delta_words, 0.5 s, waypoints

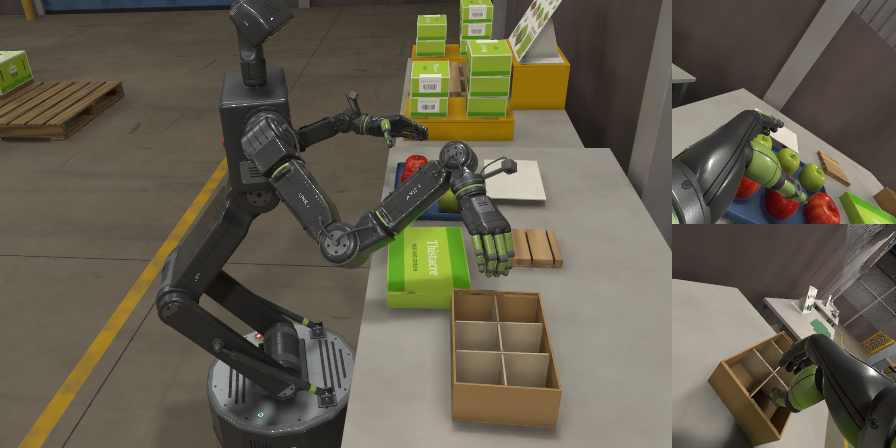R 272 679 991, 6 96 -26, 26 -26 -93, 33, tips 15 23 124, 21 71 126, 4 71 125, -12 72 122, -28 73 110. L 173 699 1702, 41 22 -88, -91 18 -38, 96, tips 15 12 123, 21 -106 124, 4 -106 125, -13 -107 122, -28 -104 102. Base. Camera 1693, -3 50 87, 100 5 0

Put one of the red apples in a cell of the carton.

R right 39 up 11 away 129 tipnear 19 ccw 25 tipright 10 close 1t500500500i501500500m500500500r500500500l500501500 L right 0 tipaway 0 B500500500
